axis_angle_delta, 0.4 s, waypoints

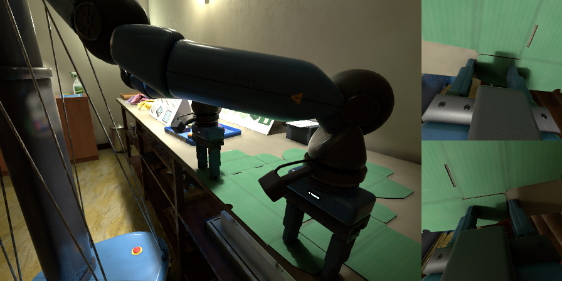R 600 -351 15, -3 6 -100, 52 -85 -6, 60. L 433 -74 15, 4 -5 -100, 51 -86 7, 60. Base. Camera 457 -604 272, -3 95 -32, 100 3 0

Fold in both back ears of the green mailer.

right position: -0.1 0.2 -0.4; rotation: 0.55 0.81 0.20 0.1; gripper: 6.0
left position: 0.1 -0.2 -0.4
base: 0.0 0.0 0.0
